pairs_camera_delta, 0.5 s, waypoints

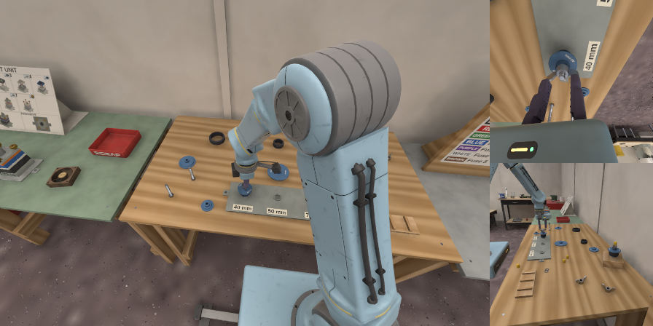R 3 67 676, 0 66 75, 16 74 -65, 32. Base. Camera 653, 0 -66 -76

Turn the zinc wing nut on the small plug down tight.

position x=+9 y=+5 z=+13 rotation rx=-0.1 ry=-26.8 rz=-30.1 | base forward=+0 left=+0 turn_left=+0.0
